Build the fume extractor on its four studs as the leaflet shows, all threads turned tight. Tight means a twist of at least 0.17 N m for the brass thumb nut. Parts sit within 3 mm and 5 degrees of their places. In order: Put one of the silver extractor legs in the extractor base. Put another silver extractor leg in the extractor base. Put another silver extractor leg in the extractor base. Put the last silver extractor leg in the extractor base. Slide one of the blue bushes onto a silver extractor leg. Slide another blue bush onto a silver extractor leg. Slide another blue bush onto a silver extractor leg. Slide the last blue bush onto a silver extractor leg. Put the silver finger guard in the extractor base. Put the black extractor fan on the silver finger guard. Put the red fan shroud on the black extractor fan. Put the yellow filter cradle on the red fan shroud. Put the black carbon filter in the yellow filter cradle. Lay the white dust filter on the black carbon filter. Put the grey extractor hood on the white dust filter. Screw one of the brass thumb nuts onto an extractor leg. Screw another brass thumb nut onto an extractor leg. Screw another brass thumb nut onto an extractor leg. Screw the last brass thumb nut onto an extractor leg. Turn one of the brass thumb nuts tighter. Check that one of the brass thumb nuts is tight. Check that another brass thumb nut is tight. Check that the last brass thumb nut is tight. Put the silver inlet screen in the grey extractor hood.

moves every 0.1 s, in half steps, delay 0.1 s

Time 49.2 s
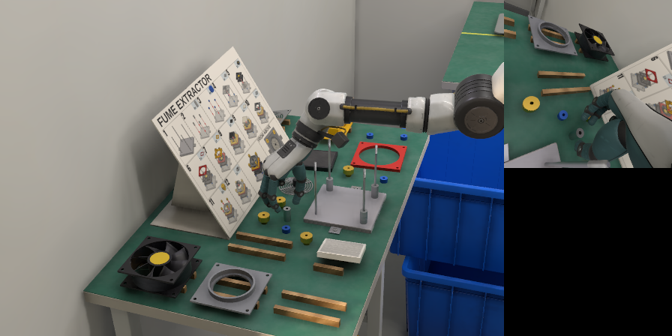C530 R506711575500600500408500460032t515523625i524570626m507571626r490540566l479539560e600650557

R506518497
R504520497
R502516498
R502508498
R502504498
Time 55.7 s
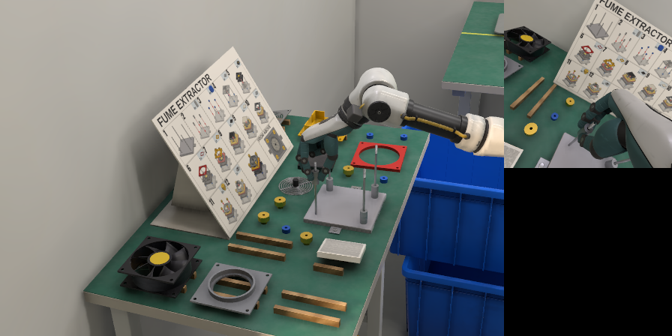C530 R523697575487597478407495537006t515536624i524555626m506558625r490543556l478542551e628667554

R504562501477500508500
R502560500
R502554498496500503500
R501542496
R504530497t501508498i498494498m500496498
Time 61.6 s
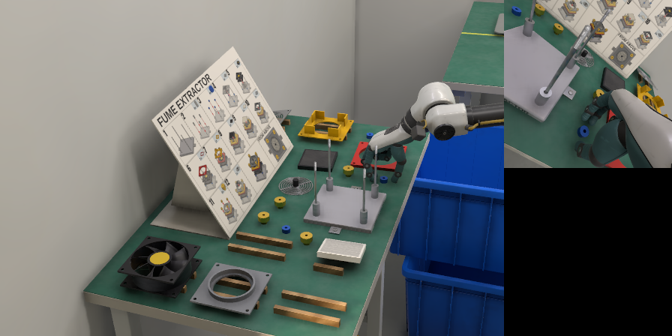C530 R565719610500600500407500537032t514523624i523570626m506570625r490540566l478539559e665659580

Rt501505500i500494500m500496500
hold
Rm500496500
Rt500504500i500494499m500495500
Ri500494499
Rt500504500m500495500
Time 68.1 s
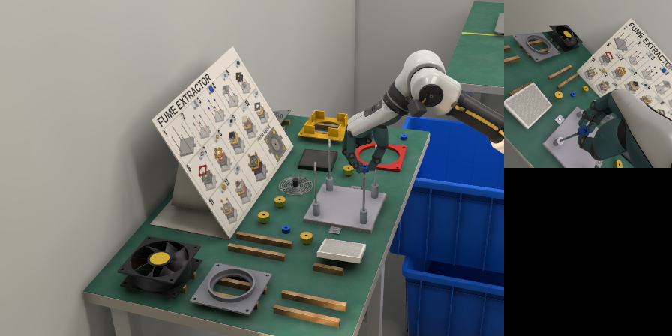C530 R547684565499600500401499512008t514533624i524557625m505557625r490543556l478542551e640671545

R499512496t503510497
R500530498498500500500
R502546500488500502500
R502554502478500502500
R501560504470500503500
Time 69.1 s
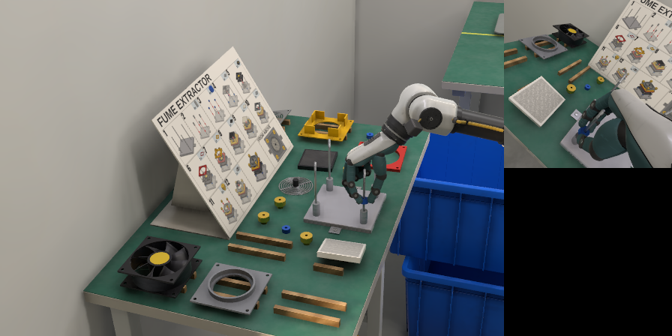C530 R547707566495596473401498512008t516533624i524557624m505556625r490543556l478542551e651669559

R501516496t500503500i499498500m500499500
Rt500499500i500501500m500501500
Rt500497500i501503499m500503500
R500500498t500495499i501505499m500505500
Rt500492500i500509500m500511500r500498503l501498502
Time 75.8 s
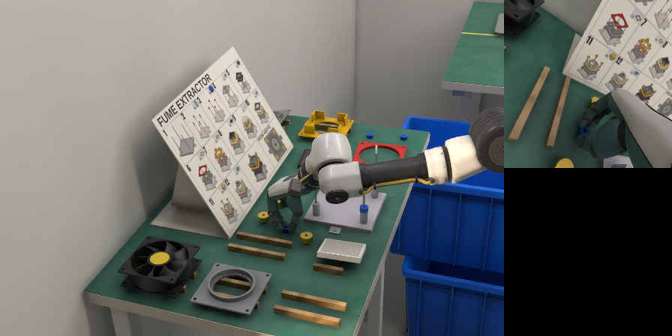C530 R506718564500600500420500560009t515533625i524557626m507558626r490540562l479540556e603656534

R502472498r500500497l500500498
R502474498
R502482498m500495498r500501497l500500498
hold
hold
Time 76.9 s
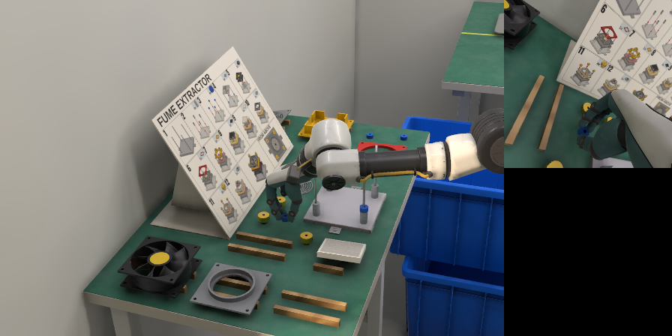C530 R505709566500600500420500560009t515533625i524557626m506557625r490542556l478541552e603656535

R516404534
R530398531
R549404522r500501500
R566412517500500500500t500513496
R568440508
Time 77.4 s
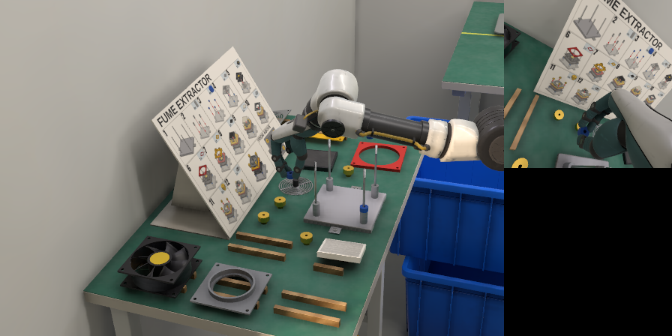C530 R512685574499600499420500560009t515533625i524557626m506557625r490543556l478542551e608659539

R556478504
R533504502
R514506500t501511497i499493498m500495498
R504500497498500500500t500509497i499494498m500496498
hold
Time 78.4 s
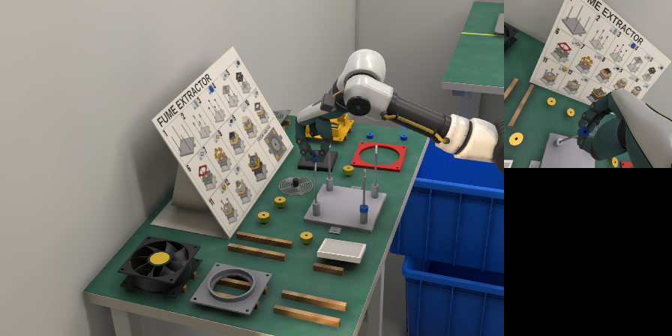C530 R522682575500600497420502560009t514532625i524556626m506557625r490543556l478542551e613662541

R502502498
R502504498
R502506498
R502508498
hold
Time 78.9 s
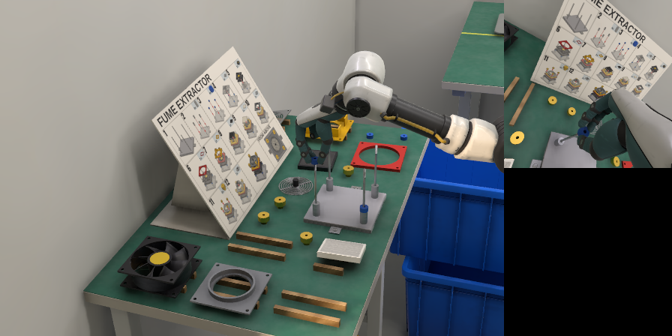C530 R522684575500600497420502560009t514532625i524556626m506557625r490543556l478542551e614663540

hold
hold
Rt501510498m500497499
hold
hold
R501494496
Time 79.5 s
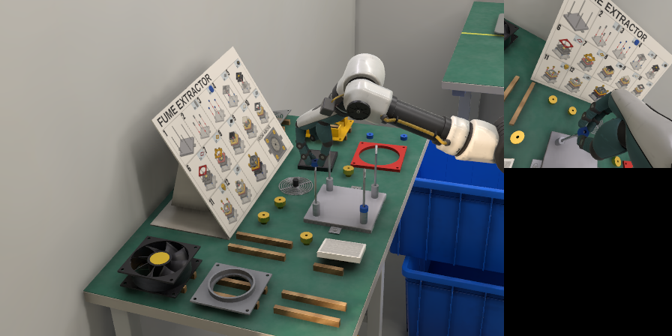C530 R522684575500600497420502560009t514532625i524556626m506557625r490543556l478542551e614663540

hold
hold
hold
R502512498
R502528498498500502500
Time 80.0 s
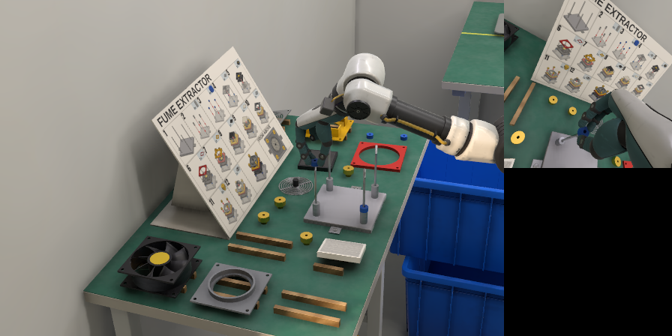C530 R522685575500600497420502560009t514532625i524556626m506558625r490543556l478542551e614663540

R504544499491500508500
R504552501482500513500
R507562503476500516500
R507562503475500519500
R504554501482500515500
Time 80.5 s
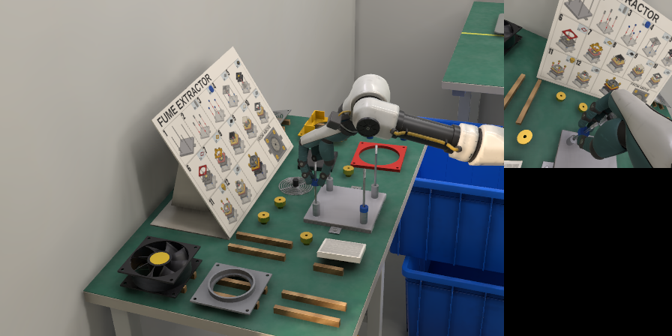C530 R523700575489598482420502559009t514532625i524556626m506558625r490543556l478542551e623666546

R502546500490500510500t502510497m500496498
R502536498
R502526498498500500500t502508498i499496499m500497499
Rt500502500i500499500m500499500
R500502498t500499500i500501500m500501500
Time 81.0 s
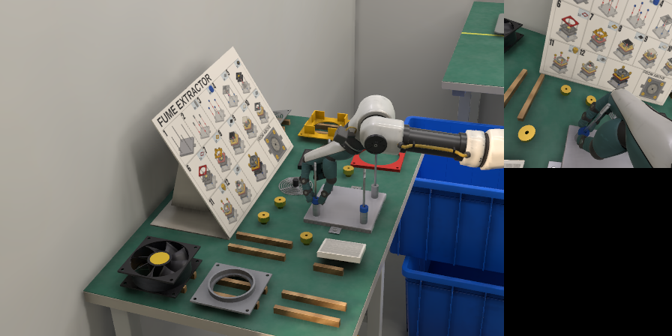C530 R523708575485596477420502559010t515532625i524557626m506558625r490543556l478542551e626667548

Rt499497500i500503500m500503500
Rt499495499i500505499m500506500
Rt500491499i500513499m500511500r500498503l500499501
Rt500495499i500510499m500508500r500499503l501498505
R502496498i499506500m500504500r500498507l500499504
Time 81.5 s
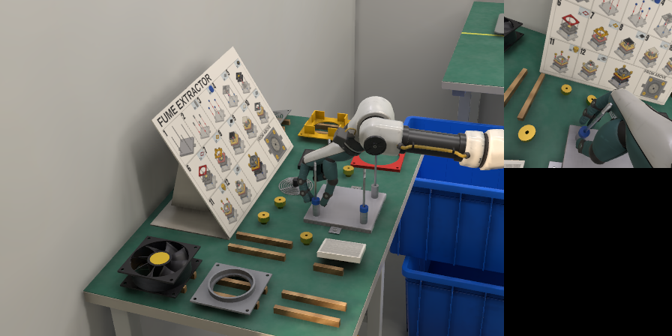C530 R523709575485596477420502559028t515524624i524568625m506568625r490542558l478540553e626667548

Rt500501500r500500504l500499503
Ri500499500r500500504l500500502
Ri500499500r500500502
Rr500500502l501500502
Rr500500502
Rr500500502l500500502
Rr500499501
Rr500499501
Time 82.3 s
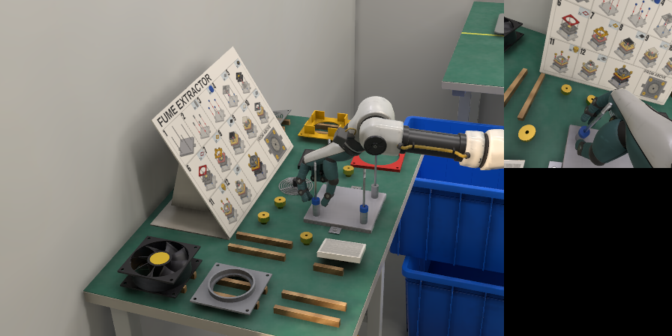C530 R523709575485596477420502559028t515525624i524568625m506568625r490541566l478540559e626667548

R501480504t500498500i500502500m500502500
R503452516502500500500l501499501
R503424530504498497500i500502500m500502500
R507410541506498497500
R511406551508498497500
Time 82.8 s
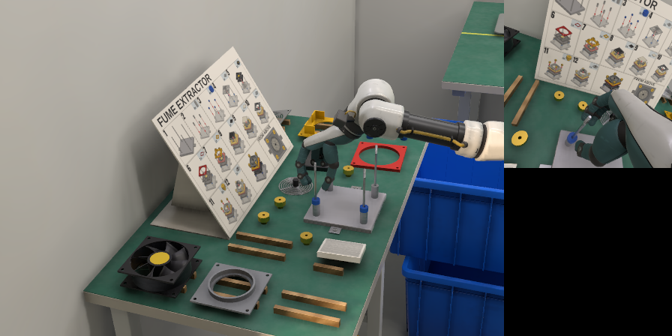C530 R523696581487597479419502559032t515523624i524570625m506570625r490540566l479539560e625666553

R516408558508498497500
R524418565505498495500
R531432574505498495500
R539452583507498495500
R546476589507498495500
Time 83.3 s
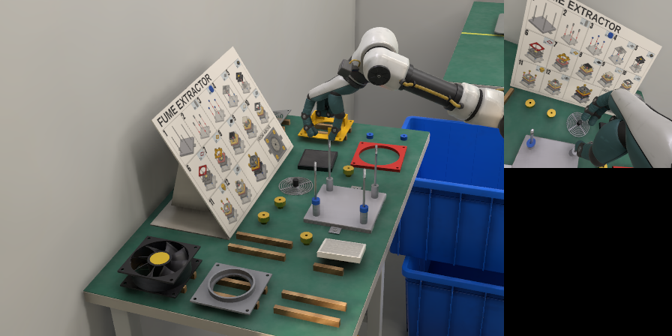C530 R530678599491598485418501558032t515523624i524570625m506570625r490540566l479539560e627659573

R549500591508500497500
R548520589508502497500
R546534585506502497500
R543542584506500497500
R543548582506500497500
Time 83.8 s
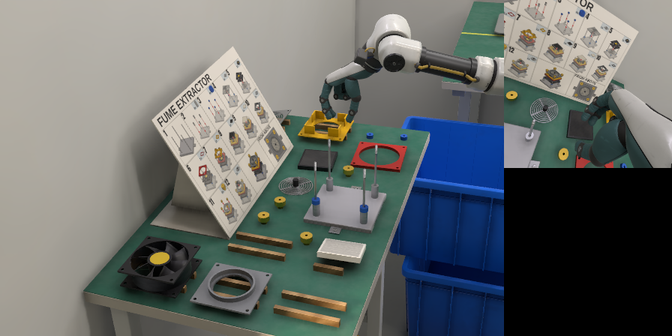C530 R542684623494599490418501558032t515523624i524570625m506570625r490540566l479539560e641651591

R542552580506502497500
R542554580508502497500
R542554578508502497500
R542554578
R542558576506500497500
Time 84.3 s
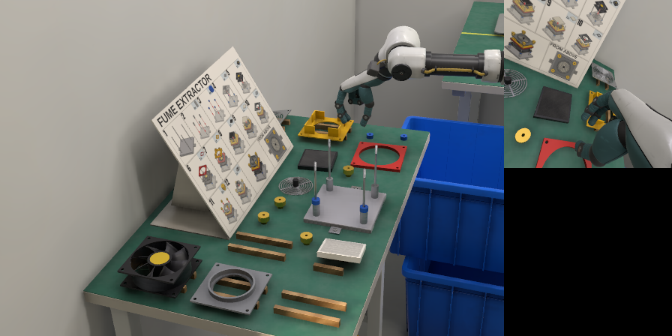C530 R553699644497600495419501559032t515523624i524570625m506570625r490540566l479539560e647646597

R540556576508502497500
R538556575508502497500
R536550569
R530542558504500497500
R521526537504500497500
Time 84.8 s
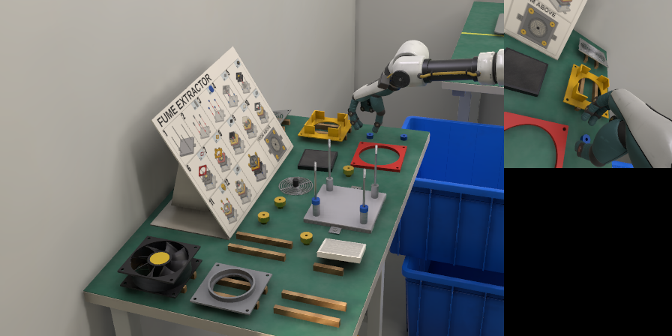C530 R563713664500600499419501559032t515523624i524570625m506570625r490540566l479539560e640645597

R511510514
hold
hold
hold
R501502494502502500500
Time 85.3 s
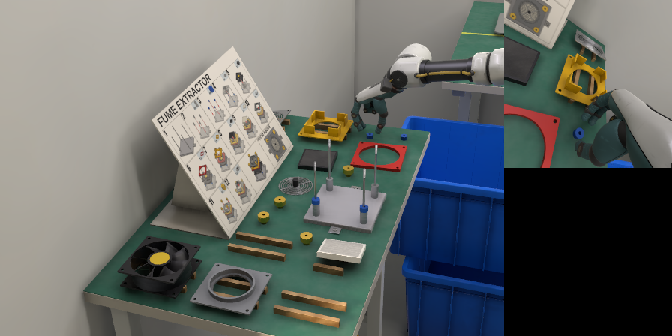C530 R564715666500600500419501559032t515523624i524570625m506570625r490540566l479539560e639645596

R501508494502502502500
R501512494
R502510498
R502506498
R502502498
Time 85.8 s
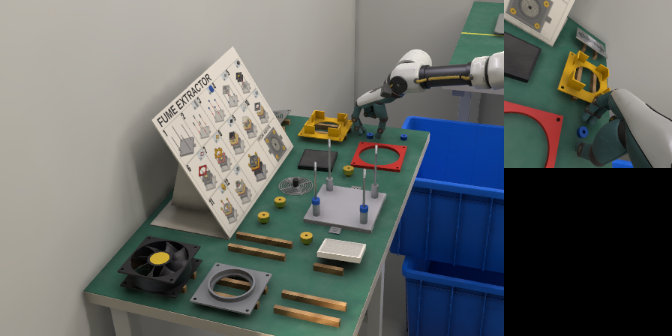C530 R564718666500600500420499560032t515523624i524570625m506570625r490540566l479539560e637646595

R501500496
hold
hold
Rt501505500i500496500m500495500
hold
Ri500496500m500495500
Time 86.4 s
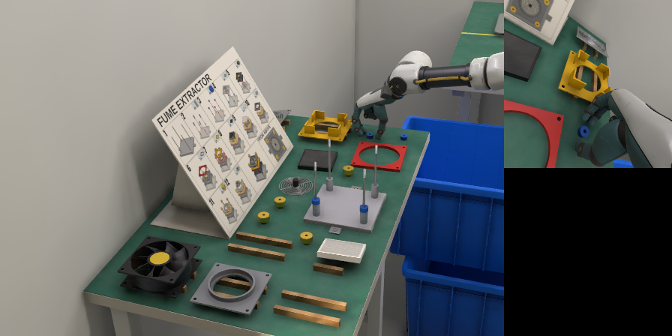C530 R564719665500600500420499560025t515526624i524567625m506566625r490540566l479539560e637646595

Rt500505500i500495500m500495500
Rm500495500
Rt500505500i500495500m500495500
Rt500505500i500495500m500495500
Rt500505500i500495500m500495500
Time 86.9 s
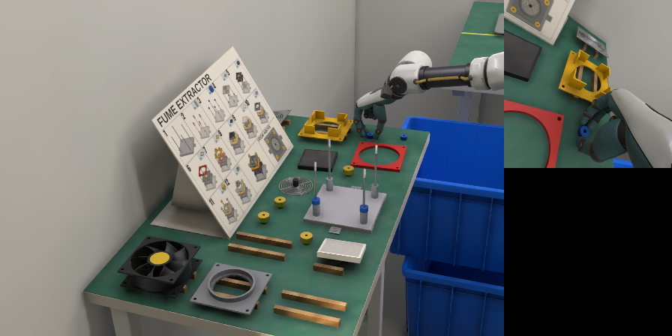C530 R564719665500600500420500560015t515530625i524561625m506560625r490540566l479539560e637646595

Rt500506500i500495500m500495500
Rt500501500i500495500m500500499
Rt500501499i500495500
Rt500507498i500499499m500496498
Rt501512497i499497499m500494499r500500498l500501498
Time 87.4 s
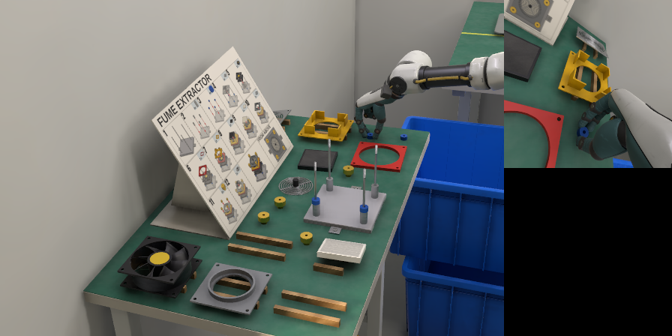C530 R564718665500600500420500560011t515531625i524556626m507557625r490540566l479539560e637646595

Rt501516496i499496498m499493498r500500497l500500497
R502496498t502516496l501500497
R500492498t501514496i498494497m499493497r500500497l501500497
R500484498r500500497
R499476496i498493497l500500498
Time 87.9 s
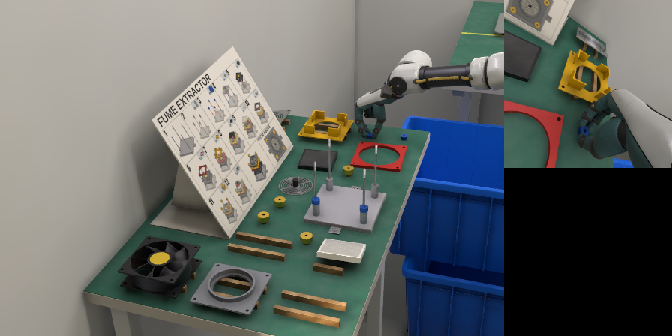C530 R564718666500600500420499560008t515534625i524557625m506557625r490540562l479539555e637646595

R501472496r500500497l500500498
R502470498
R502476498r500500497l500501498
R501486496
hold
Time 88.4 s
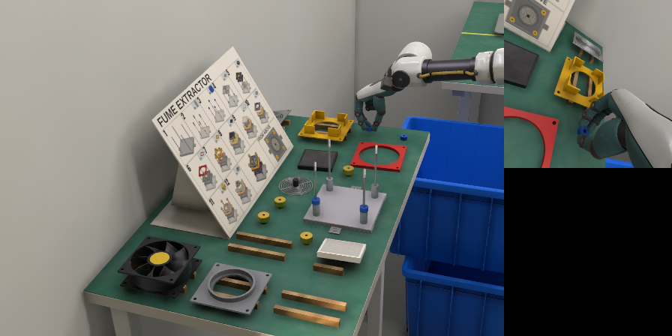C530 R564713665500600501420499560008t515534625i524557625m506557625r491540558l479540553e641645597

Rt501512496r499501499l500501499
R502496498
R501494496
R492484479500502500500r500501499l500501499
R483474458502504500500
R470462434502508498500
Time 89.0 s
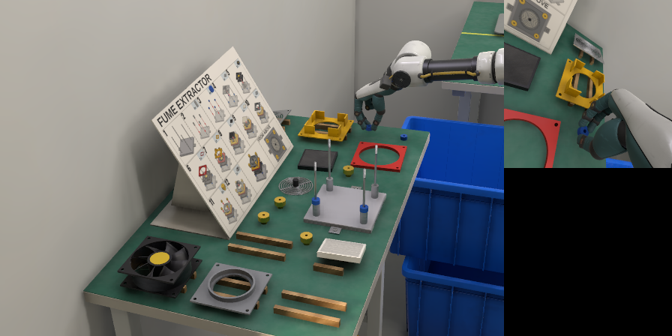C530 R562710662500600501421499561008t515533625i524557625m506556625r490541557l478542551e643645596

R463452417500510498500r500501499
R457446406500510500500
R457446404500510500500
R455446406500510498500
R453446407498510498500
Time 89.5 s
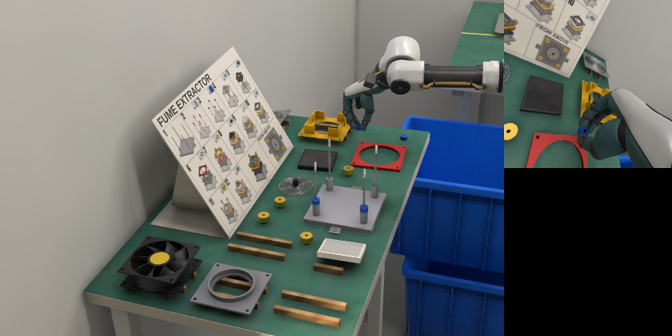C530 R552698639501600501427500568008t515533625i524557625m506556625r490542556l478542551e644652590

R453446405498510498500
R455448404500510498500
R455448404500510498500
R455448404500510498500
R455450404500510498500t500512497m500492497r500501500
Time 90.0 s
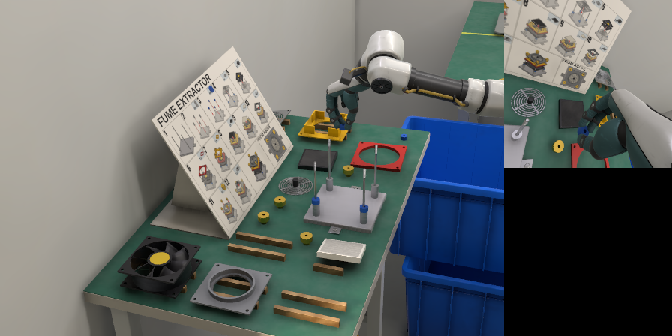C530 R540685615502600501433501575008t515533625i524557625m506556625r490542556l478542551e629660573

R457456408500510498500
R467480429
R478504453500504500500
R490510477
R499502492
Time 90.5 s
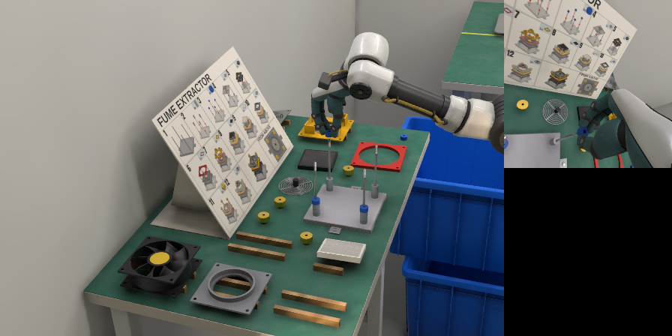C530 R532681600503600500438501578009t515533625i524556625m506556626r490543556l478542551e617661558

hold
hold
hold
R503496495502500498500
hold
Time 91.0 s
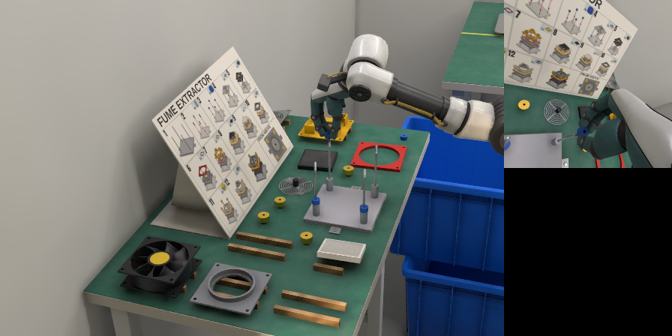C530 R532682599503600501438502578009t515533625i524556625m506556626r490543556l478542551e617661557

R504498497
R502500500
R502502500
R502504498
R502506498
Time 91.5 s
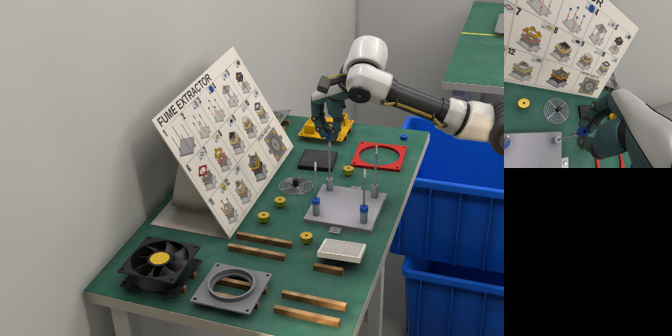C530 R532683600504600501438502578009t515533625i524556625m506556626r490543556l478542551e618662557

R502508498
hold
hold
hold
R502512498
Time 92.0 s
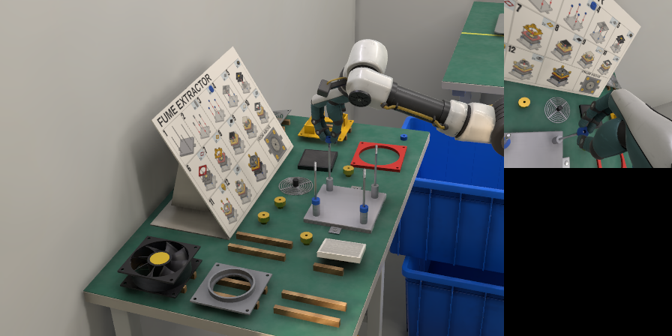C530 R532684600504600501438502578009t515533625i524556625m506556626r490543556l478542551e618662557

R502530498498500502500
R504546499492500510500
R506552501485500521500t501513496i499495498m500493495
R509554503480500526500
R509552503479502528500
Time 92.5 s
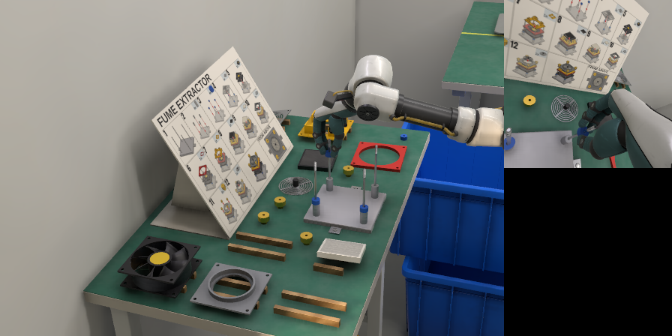C530 R532696600492599492438502578009t515533625i524557625m506556625r490543556l478542551e627665560

R506550501482502524500
R504550499487500517500
R502544498
R502532498496500503500t500509498i499495499m500494498
R499518496t500503499i500498499m500498499
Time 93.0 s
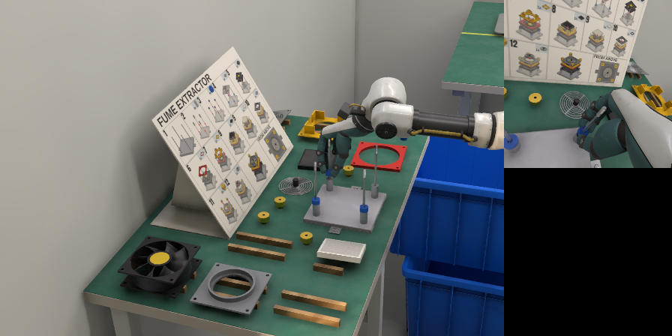C530 R533707600480596482438502578009t515533625i524557625m506556624r490543556l478542551e634666563

Rt500499500i500501500m500501500
Rt500497500i500503500m500503500
Rt500495500i500505500m500506500
Rt500492500i500510500m500511501r500498503l500498504
Rt500495500i499508500r500498506l500499503
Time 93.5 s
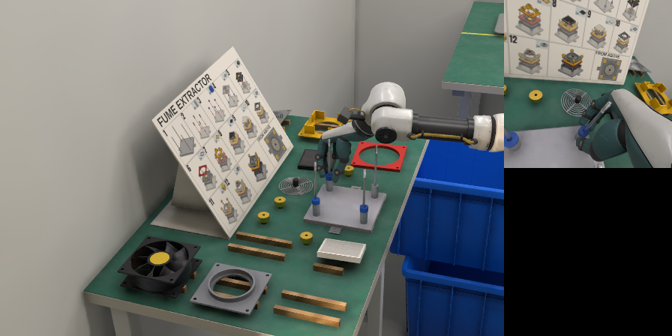C530 R533709600480596481438502578020t515528625i525563625m506562624r490543557l478541552e634666562

Rr500499504l501498506
Rr500500502l500500503
Rt500501499r500500502l500500503
R502496500l500500502
Rr500500502
Rr500500502
